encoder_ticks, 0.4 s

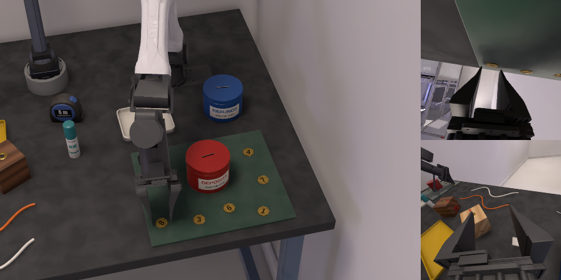R joints -61 15 137 65 16 54, 301 -379 119, 77 60 -22, 61 -79 -3, 75. L joints 16 16 119 2 98 9, 492 192 24, 70 -5 -72, 7 100 0, 36. Camera 1356 94 1136, -68 16 -72, 23 97 0
1351,2220,3604,2786,2227,2660,75,2234,2225,3400,2069,3168,2148,36

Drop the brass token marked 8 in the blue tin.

1351,2220,3604,2786,2227,2660,75,2236,2240,3394,2069,3171,2155,36
